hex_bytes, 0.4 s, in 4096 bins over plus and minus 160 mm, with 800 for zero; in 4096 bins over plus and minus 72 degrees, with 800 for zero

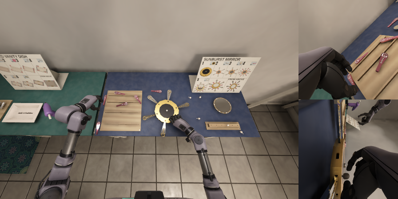R 202 756 198, -2 51 86, -95 -29 15, 13, tips 15 27 108, 23 66 109, 5 44 74, -11 40 65, -27 38 59. L -351 652 252, 3 99 14, -26 14 -96, 34, tips 15 -22 125, 23 -72 125, 5 -71 125, -11 -40 66, -27 -38 59. Base. Head 0 66. Camera 786, 0 91 41, 100 0 0

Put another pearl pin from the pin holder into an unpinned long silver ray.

6BF871734800800800DE78008008008008008008008008008027FF80C800800800800800800800800800A3E800800800800800800800800800800800800800800800800800800800800
